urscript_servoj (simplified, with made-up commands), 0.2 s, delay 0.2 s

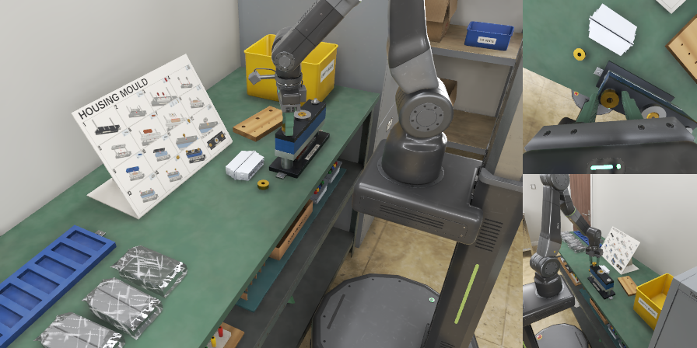R joints -19 24 116 0 40 166, 388 43 144, 0 0 -100, 55 -84 0, 42. Torso joints 519. Base. Camera -61 1014 761, 39 -71 -59, -88 -47 -2
servoj([-0.3306, 0.4131, 2.0206, -0.0022, 0.7061, 2.8962])
rq_move(158)
set_torso([0.519])
set_base([0.000, 0.000, 0.0000])

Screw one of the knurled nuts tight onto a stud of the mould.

servoj([-0.3314, 0.4113, 2.0206, -0.0038, 0.7050, 2.5693])
set_base([0.000, 0.000, 0.0001])
